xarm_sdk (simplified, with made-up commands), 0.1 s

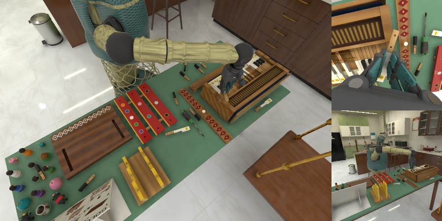R 855 -174 190, -1 0 -100, -76 -65 1, 13. Base. Camera 873 -785 890, -27 41 -87, 85 53 -1
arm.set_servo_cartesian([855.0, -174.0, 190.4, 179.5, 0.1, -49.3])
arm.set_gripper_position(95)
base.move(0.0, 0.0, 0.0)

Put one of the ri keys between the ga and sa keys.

arm.set_servo_cartesian([863.1, -120.9, 194.1, 179.6, 0.2, -40.8])
arm.set_gripper_position(47)
base.move(-0.1, 0.0, 0.0)
